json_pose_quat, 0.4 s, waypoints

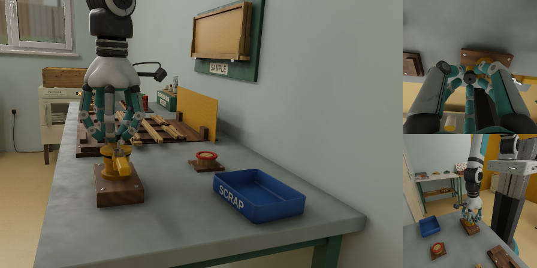R 493 146 102, 0 0 -100, -81 -59 0, 35, tips 0 -26 147, 24 -8 146, 15 21 146, -15 21 147, -25 -8 146. Base. Camera 371 -467 257, 45 86 -24, 89 -45 6
{"arm": {"position": [0.493, 0.146, 0.102], "rotation": [0.002, 0.892, -0.451, 0.002], "gripper": 0.035, "thumb": [0.000, -0.026, 0.147], "index": [0.024, -0.008, 0.146], "middle": [0.015, 0.021, 0.146], "ring": [-0.015, 0.021, 0.147], "little": [-0.025, -0.008, 0.146]}, "base": [0.000, 0.000, 0.000]}

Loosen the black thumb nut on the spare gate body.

{"arm": {"position": [0.494, 0.146, 0.102], "rotation": [0.003, 0.895, -0.446, 0.000], "gripper": 0.027, "thumb": [0.000, -0.020, 0.147], "index": [0.019, -0.006, 0.146], "middle": [0.012, 0.016, 0.146], "ring": [-0.011, 0.016, 0.147], "little": [-0.020, -0.006, 0.146]}}
